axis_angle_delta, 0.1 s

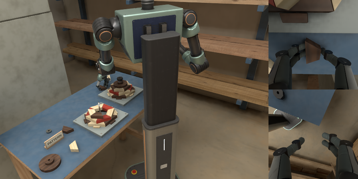R 361 -300 182, 0 0 -100, 86 -51 0, 48, tips 0 -33 146, 12 32 147, -12 32 147. L 571 226 20, 15 9 -99, -53 85 0, 37, tips 0 27 146, 12 -27 147, -12 -27 147. Base. Camera -1003 415 883, 83 -25 -50, -32 -95 -6

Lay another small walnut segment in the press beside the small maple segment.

right position: 0.0 0.0 0.0; gripper: 4.8; thumb: 0.0 0.1 0.0; index: 0.0 0.0 0.0; middle: 0.0 0.0 0.0
left position: -0.2 0.1 1.2; rotation: 0.61 0.43 0.67 0.7; gripper: 2.1; thumb: 0.0 -0.8 -0.2; index: 0.0 0.6 -0.2; middle: 0.0 0.7 -0.2
base: 0.0 0.0 0.0
